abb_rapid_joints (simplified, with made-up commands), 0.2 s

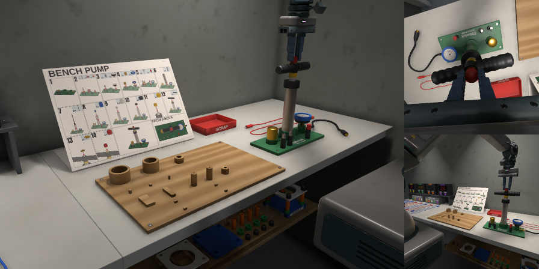R joints 13 36 -17 76 11 69 -25, 601 -237 274, 1 0 -100, 11 99 0, 21. Torso joints 542. Base. Camera -61 591 386, 77 -54 -34, -58 -81 0
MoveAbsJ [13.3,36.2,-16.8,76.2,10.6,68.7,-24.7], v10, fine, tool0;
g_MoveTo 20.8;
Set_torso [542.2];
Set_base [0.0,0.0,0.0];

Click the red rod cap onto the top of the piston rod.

MoveAbsJ [13.4,37.2,-16.5,76.9,10.8,67.3,-24.8], v40, fine, tool0;
g_MoveTo 9.8;
